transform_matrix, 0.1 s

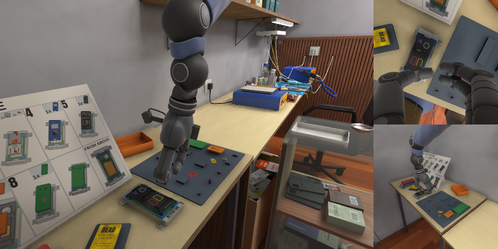R 572 130 839, 19 13 -97, 55 -84 0, 11, tips 0 -17 156, 15 17 159, -15 17 158. Camera 208 387 1150, 69 -62 -37, -67 -74 -2
matrix: 0.815 0.547 0.191 0.572 0.531 -0.837 0.129 0.130 0.231 -0.004 -0.973 0.839; gripper: 0.011; thumb: 0.000 -0.017 0.156; index: 0.015 0.017 0.159; middle: -0.015 0.017 0.158

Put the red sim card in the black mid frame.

matrix: 0.615 0.746 0.253 0.576 0.735 -0.659 0.158 0.085 0.285 0.089 -0.955 0.838; gripper: 0.014; thumb: 0.000 -0.020 0.158; index: 0.015 0.019 0.160; middle: -0.015 0.019 0.159
